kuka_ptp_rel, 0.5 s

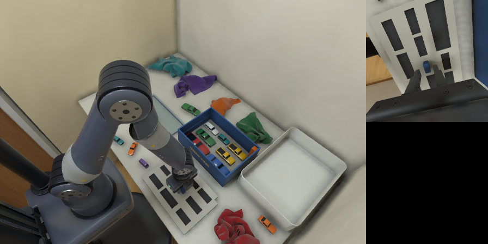R joints 29 40 116 -1 23 -119, 339 -154 854, 0 0 -100, 100 1 0, 34. Torso joints 547. Base. Camera 150 -399 1690, 38 47 -80, 78 -63 -1

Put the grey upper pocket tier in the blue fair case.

PTP_REL {A1 0.04, A2 3.45, A3 -0.32, A4 0.47, A5 -3.22, A6 -0.21}
